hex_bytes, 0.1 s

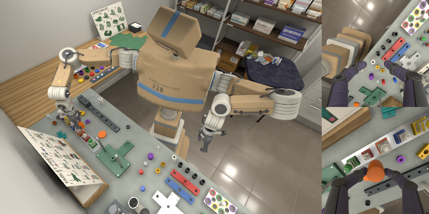R -492 935 545, 1 100 0, -34 0 94, 31, tips 0 -23 146, 0 24 146. L 239 779 352, 0 100 -1, 4 -1 -100, 37, tips 0 27 146, 0 -27 147. Base. Camera 1081, 3 80 60, 100 -4 0

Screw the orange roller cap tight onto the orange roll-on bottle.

86F857849800800800DEC800800800800800800800800800800800800B3F800800800800800800800800800
